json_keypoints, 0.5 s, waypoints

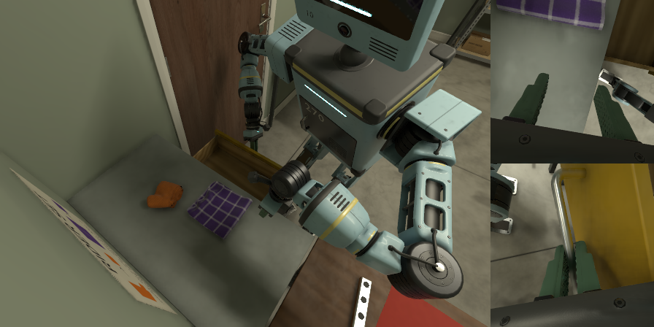R 217 -236 706, 25 52 -82, 84 31 45, 10. L 420 107 932, 6 -19 -98, -94 -34 0, 53. Base. Camera 676 335 1617, -34 -48 -81, -83 56 2
{"right": {"points": [187.6, -298.4, 804.2, 204.7, -240.4, 699.5, 229.8, -231.1, 713.0]}, "left": {"points": [412.0, 129.4, 1050.1, 385.0, 94.4, 932.7, 454.0, 119.1, 932.3]}, "base": [0.0, 0.0, 0.000]}

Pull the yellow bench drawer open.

{"right": {"points": [141.7, -313.7, 807.0, 151.0, -257.8, 700.7, 168.6, -251.3, 707.6]}, "left": {"points": [412.3, 129.5, 1050.4, 385.4, 94.6, 932.9, 454.4, 119.3, 932.6]}, "base": [0.1, 0.5, 0.001]}
